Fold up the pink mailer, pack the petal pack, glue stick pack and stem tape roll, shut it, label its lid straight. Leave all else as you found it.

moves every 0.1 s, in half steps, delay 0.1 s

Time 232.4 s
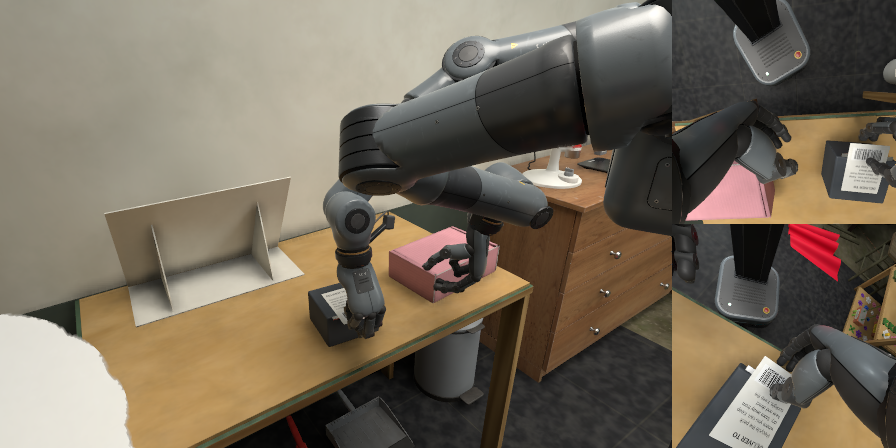C524 R506626419479587545537550421030t517523624i526570625m506570624r487540566e560517451 L547613433424556533449417523028t517476624i526431625m506431624r487460567e510532373

R492500518
hold
hold
hold
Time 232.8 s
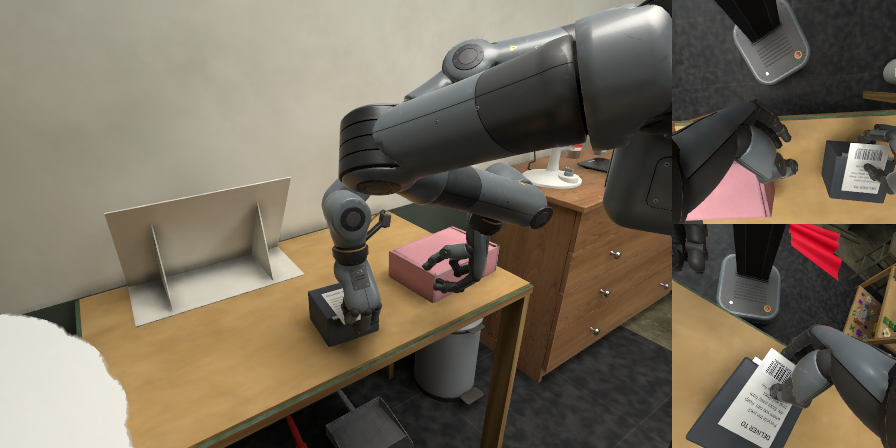C524 R504626423479587545536550421030t517523624i526569625m506570624r487540566e560518452 L547613433424556533449417523028t517476624i526431625m506431624r487460567e510532373

hold
hold
R502500499
hold
hold
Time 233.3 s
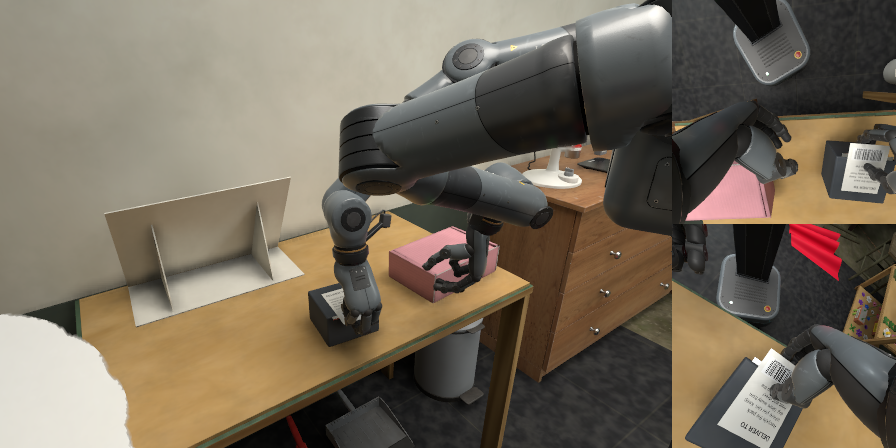C524 R505626422479587545536550421030t517523624i526569625m506570624r487540566e560518452 L547613433424556533449417523028t517476624i526431625m506431624r487460567e510532373

hold
R498492501t500507500i499493500m500495500
R499486503
R499484503t500507499i499493499m500495500
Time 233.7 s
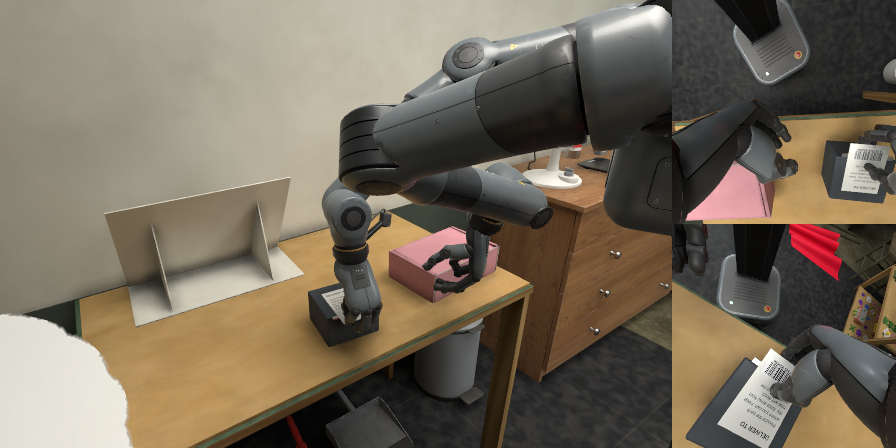C524 R504625422479587545536550421021t517528624i525564625m506567625r487540566e560517453 L547613433424556533449417523028t517476624i526431625m506431624r487460567e510532373

R499484503t500506499i499493499m500495500
R499484503t500504500i499494500m500495500
R499488503m500495500
R498490501t500503500i500495500m500495500
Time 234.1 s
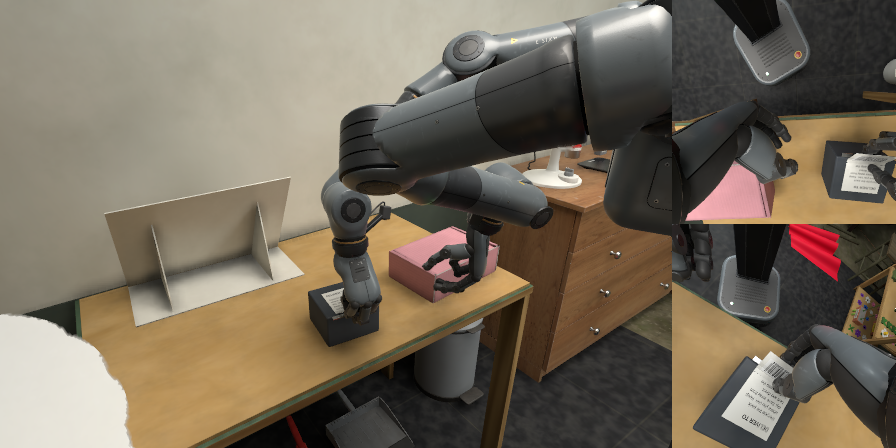C524 R504622423479587545536550421010t517533623i524558625m506561625r487540566e560515454 L547613433424556533449417523028t517476624i526431625m506431624r487460567e510532373

R498492501t500504500i499494500m500495500
Rt500505500m500495500
R502498499t500504500m500495500
R502500496t500501500i500498499m500497500
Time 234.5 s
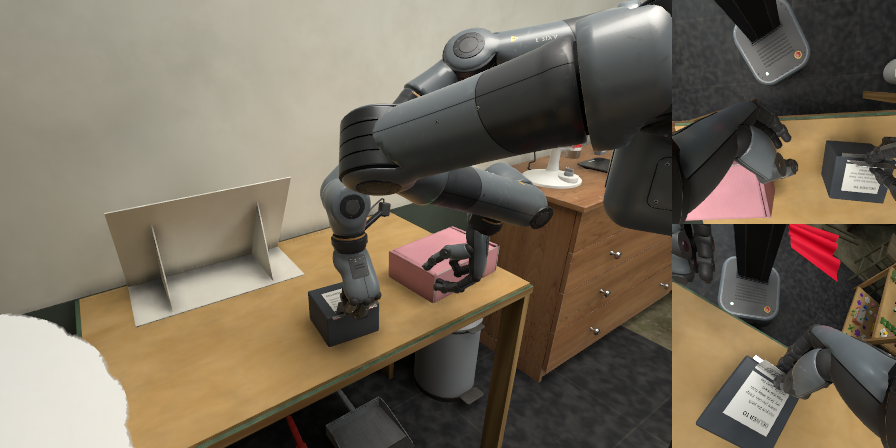C524 R504621423479587545536550421001t517537624i524553625m506555625r487540566e560514454 L547613433424556533449417523028t517476624i526431625m506431624r487460567e510532373

R502502496t501506498i500494498m500498499
Rt501513495i499491497m500496497r500500497
Rt502518493i499489496m500494496
Rr500500497
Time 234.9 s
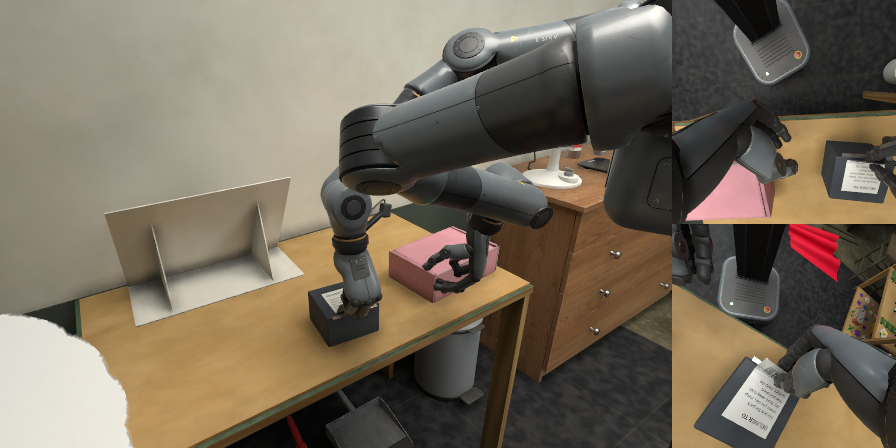C524 R504621423479587545536550421000t517539623i524552625m506552623r487540565e560514454 L547613433424556533449417523028t517476624i526431625m506431624r487460567e510532373

Ri499489496r500500497
R500498500r500500497
R497484506504500502500r500500497
R494472510507500505500r500500497
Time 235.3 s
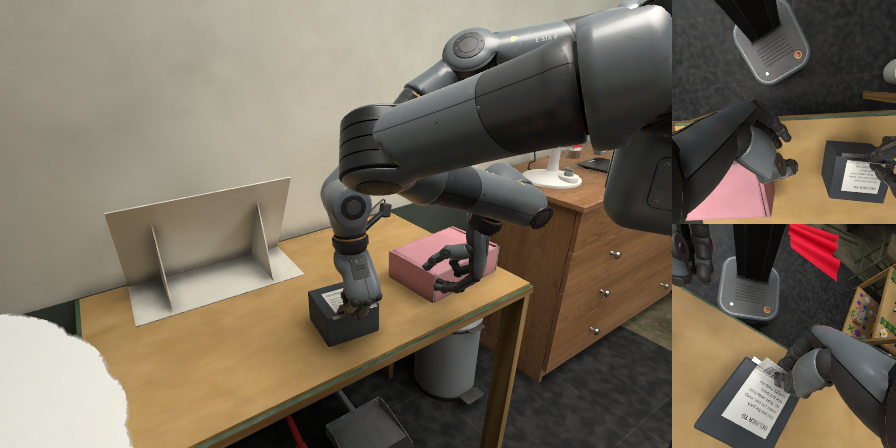C524 R504620423479586546536551422000t517539623i524551625m506552623r487540560e560512454 L547613433424556533449417523028t517476624i526431625m506431624r487460567e510532373

R492466514510500506500
R493466516512500505500e499474503
R493466516512500505500r500501499e500476504
R495466512513500506500
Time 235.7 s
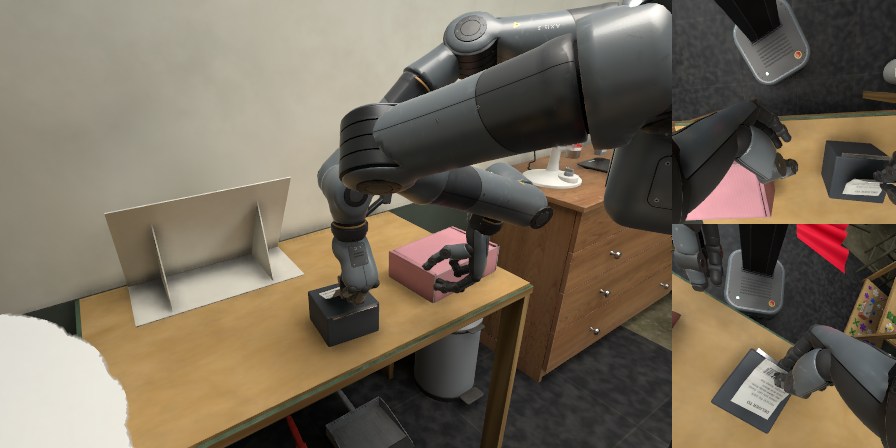C524 R503612426475581553534559426000t516539623i524550625m506552623r487540558e560506455 L547613433424556533449417523028t517476624i526431625m506431624r487460567e510532373

R494466513513500506500
R494464513512500505500r500501499
R494466510512500505500
R493464511512500505500
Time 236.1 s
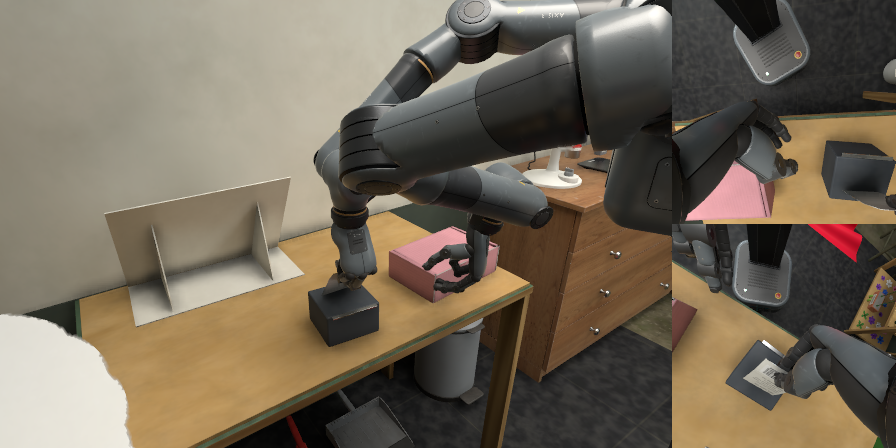C524 R501606429472576559532566431000t516539623i524550625m506552623r487542557e560500454 L547613433424556533449417523028t517476624i526431625m506431624r487460567e510532373

R494464510509500504500
R496464509505500501500
R498462508503500501500
R497464506
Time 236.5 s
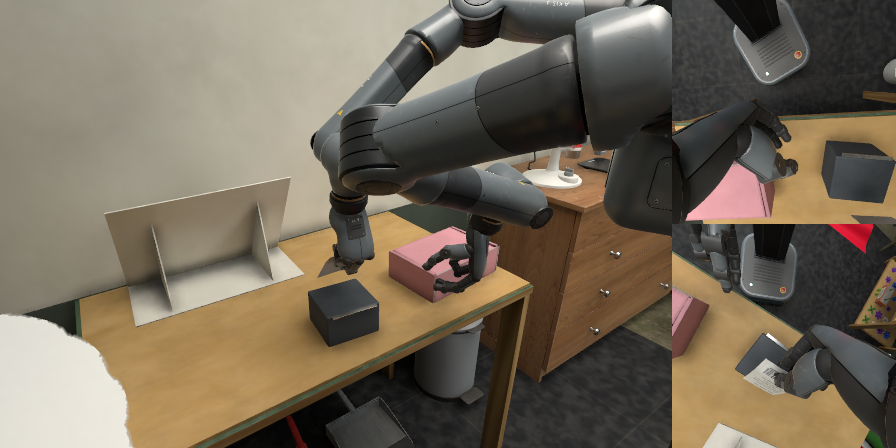C524 R500597431470571564530570436000t516539623i524550625m506552623r487542557e560492453 L547613433424556533449417523028t517476624i526431625m506431624r487460567e510532373

R498478504
hold
hold
hold
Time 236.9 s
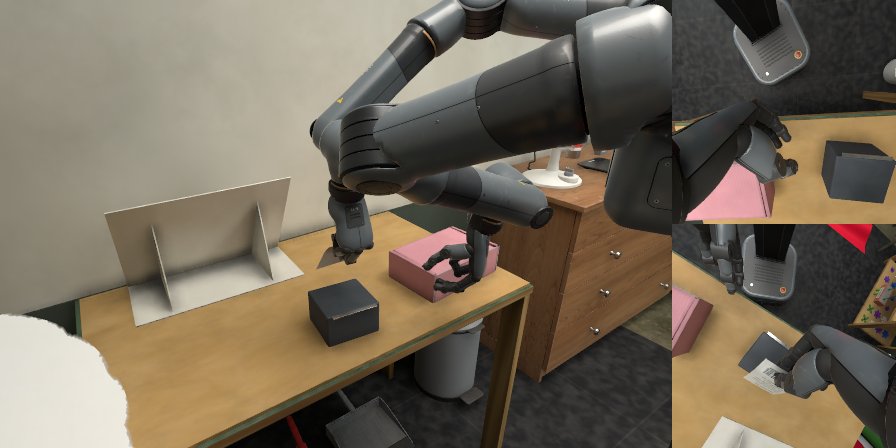C524 R500594432470571564530570436000t516539623i524550625m506552623r487542557e561490453 L547613433424556533449417523028t517476624i526431625m506431624r487460567e510532373

R509500551500498500500
R518500603500496500500
R530500626500494500500
R539502623500492500500
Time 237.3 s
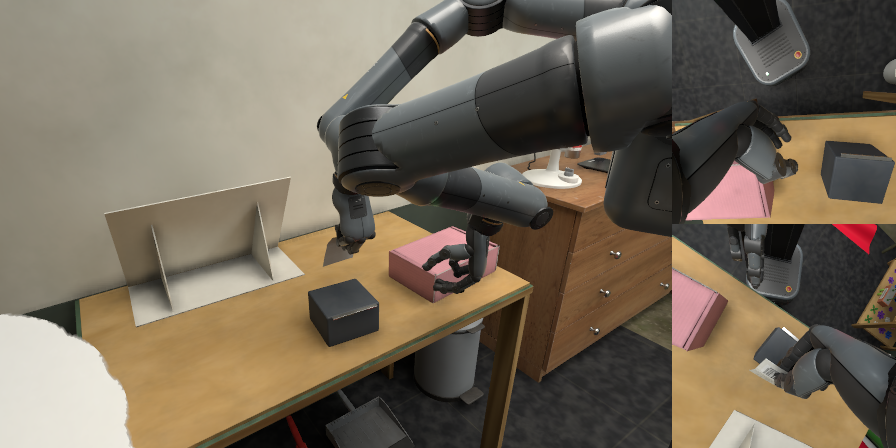C524 R502594445469571563531571436000t516539623i524550625m506552623r487542557e564489460 L546613433424556533449417522028t517476624i526431625m506431624r487460567e510532373

R555500614499490498500
R571500602499490498500
R590500582500492500500e579480568
R602500568500492500500e589484566
